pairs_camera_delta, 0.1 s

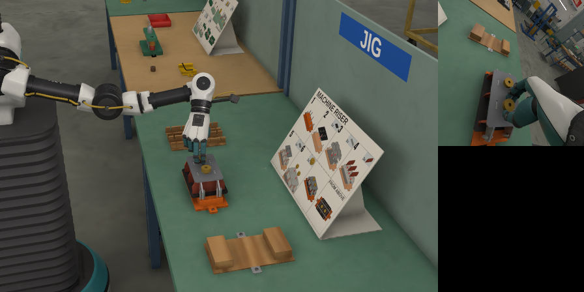R -54 34 1665, -2 86 50, -16 49 -85, 23, tips 15 27 124, 24 65 125, 6 65 125, -10 43 56, -22 42 51. Base. Camera 960, 1 -87 -50

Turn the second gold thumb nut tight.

position x=+0 y=+0 z=+0 rotation rx=+0.0 ry=-0.1 rz=+0.1 grip=-15 thumb thumb_x=+2 thumb_y=+7 thumb_z=-2 index index_x=+0 index_y=-3 index_z=-1 middle middle_x=+0 middle_y=-2 middle_z=-1 ring ring_x=+0 ring_y=+0 ring_z=+0 little little_x=+1 little_y=+0 little_z=+0 | base forward=+0 left=+0 turn_left=+0.0
